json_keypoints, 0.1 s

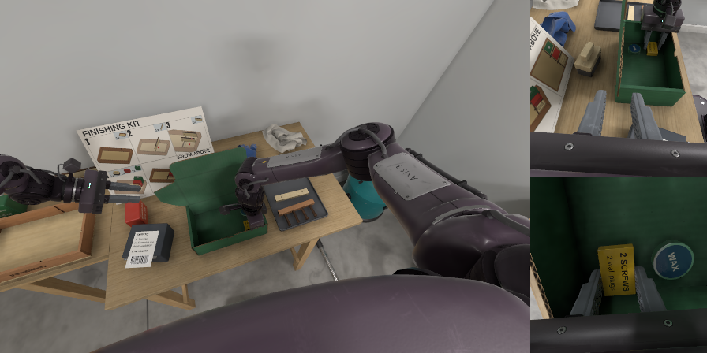R 448 -56 824, 0 0 -100, 100 8 0, 35. L 538 273 1020, 6 -82 -57, -100 -7 0, 28. Camera 128 -16 1566, 56 -15 -81, -25 -97 0
{"right": {"points": [448.4, -56.4, 944.1, 420.9, -58.5, 824.1, 475.8, -54.3, 824.1]}, "left": {"points": [531.1, 370.7, 1088.9, 514.2, 271.0, 1020.0, 562.0, 274.4, 1020.1]}}

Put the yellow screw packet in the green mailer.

{"right": {"points": [448.6, -56.1, 937.5, 413.3, -58.9, 817.6, 483.3, -53.4, 817.4]}, "left": {"points": [530.9, 370.8, 1088.9, 514.1, 271.1, 1020.0, 561.9, 274.5, 1020.1]}}
